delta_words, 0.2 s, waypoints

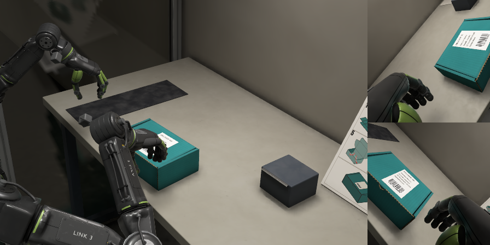R -99 817 1187, 11 98 14, 60 -18 78, 46, tips 15 16 124, 21 78 125, 4 77 125, -13 78 122, -27 80 109. L -289 787 1515, 0 100 0, -98 0 -21, 46, tips 15 -16 124, 21 -77 126, 4 -77 125, -12 -78 122, -28 -81 110. Base. Camera 960, 0 50 86, 100 -1 0

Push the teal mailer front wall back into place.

R right 20 up 10 near 20 tipnear 3 ccw 3 tipleft 2 open 1t500500500i500500500m500500500r500501500l500500500 L right 0 cw 1t500500500i500500500m500500500r500500500l500500500 B500500500
